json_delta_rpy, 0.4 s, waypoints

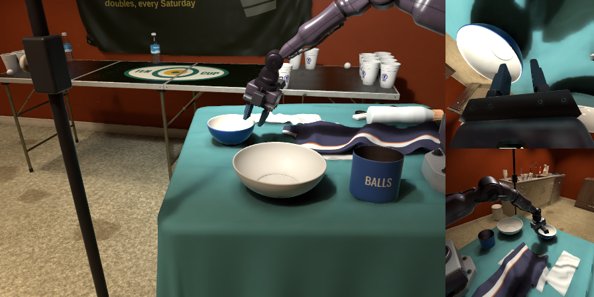R 569 -110 93, 30 -5 -95, -93 18 -31, 38. Camera 398 876 458, 24 -87 -42, -97 -26 -3

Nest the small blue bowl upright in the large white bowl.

{"arm": {"position": {"x": 8.9, "y": -1.4, "z": -31.0}, "rotation": {"roll": 0.0, "pitch": -0.1, "yaw": 0.0}}}
